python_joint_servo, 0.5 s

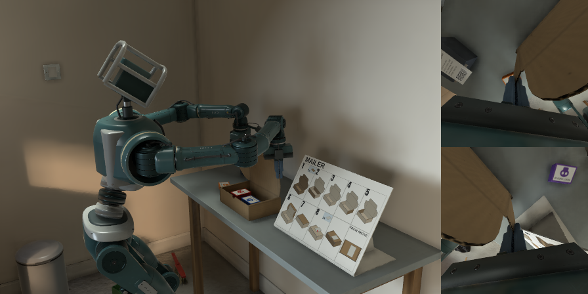R joints 91 20 -85 66 -96 97 -24, 578 -132 181, 4 -7 -100, 93 -36 6, 2. L joints 93 29 -88 79 -91 97 -3, 539 160 182, 1 7 -100, -80 -60 -5, 2. Torso joints 355. Base. Camera -238 -1634 811, 34 90 -29, 93 -36 -3
right.servo_j([1.593, 0.352, -1.479, 1.150, -1.669, 1.696, -0.415])
right.gripper.move(0.002)
left.servo_j([1.628, 0.508, -1.534, 1.383, -1.590, 1.690, -0.056])
left.gripper.move(0.002)
torso.move(0.355)
base.move(0.000, 0.000, 0.000)

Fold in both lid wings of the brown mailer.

right.servo_j([1.573, 0.371, -1.449, 1.215, -1.647, 1.707, 0.116])
right.gripper.move(0.000)
left.servo_j([1.614, 0.503, -1.512, 1.411, -1.555, 1.695, 0.468])
left.gripper.move(0.000)
